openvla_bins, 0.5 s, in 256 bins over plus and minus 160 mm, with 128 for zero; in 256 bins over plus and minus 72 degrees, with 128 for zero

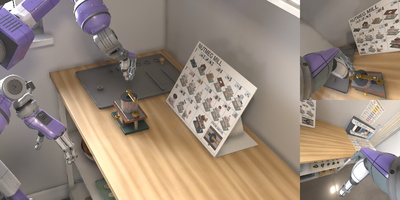R -272 146 1367, 0 85 53, 94 19 -30, 96, tips 15 -12 123, 21 106 124, 4 106 125, -13 107 122. L -84 -90 1835, 0 84 54, -54 45 -71, 0, tips 15 -41 124, 24 -50 125, 6 -50 125, -10 -41 60. Base. Camera 1120, 0 -84 -54

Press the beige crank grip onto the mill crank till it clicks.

128 128 128 128 128 128 255 128 128 128 128 128 128 128 128 128 128 128 128 128 128 128 128 128 128 0 128 128 128 128 128 128 128 128 128 128 128 128 131 150 128
